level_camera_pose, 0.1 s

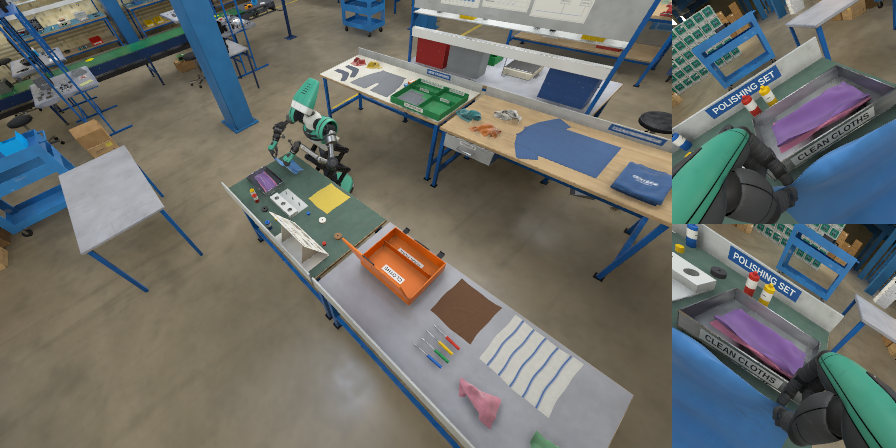R -733 1538 2081, 5 98 -19, -69 -11 -71, 0, tips 15 45 122, 16 60 124, 7 45 63, -10 43 56, -22 42 51. L -606 1530 1931, -19 98 7, 79 11 61, 0, tips 15 -39 124, 16 -54 124, 6 -45 62, -10 -43 56, -22 -42 51. Base. Camera 1656, -9 78 62, 99 12 0
R317884770505598481431489429000t500500500i500500500m500500500r500500500l500500500 L349883733481598507579511561000t500500500i500500500m500500500r500500500l500500500 B500500500

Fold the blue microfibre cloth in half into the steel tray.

R317878770503597478431486429000t501504499i501498500m500499500l501499501 L348876733478597505578515560000t500493498i501507497
